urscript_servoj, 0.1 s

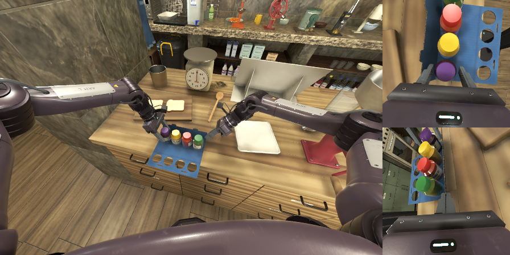R joints 76 51 -94 83 -51 34 69, 515 -141 33, -7 72 -69, 83 -33 -44, 1. L joints 101 22 -124 75 -47 37 39, 552 70 41, -15 -38 -91, -93 36 0, 63. Torso joints 779. Base. Camera 132 -10 585, 63 -8 -77, -12 -99 0
servoj([1.3236, 0.8976, -1.6430, 1.4563, -0.8921, 0.6018, 1.1987]) # right
rq_move(253) # right
servoj([1.7556, 0.3882, -2.1696, 1.3011, -0.8223, 0.6396, 0.6869]) # left
rq_move(109) # left
set_torso([0.779])
set_base([0.000, 0.000, 0.0000])

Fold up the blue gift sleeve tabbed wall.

servoj([1.3244, 0.9074, -1.6422, 1.4814, -0.8844, 0.5749, 1.1903]) # right
rq_move(255) # right
servoj([1.8065, 0.4117, -2.1498, 1.3454, -0.8613, 0.6537, 0.6974]) # left
rq_move(108) # left
set_base([0.000, 0.000, -0.0004])
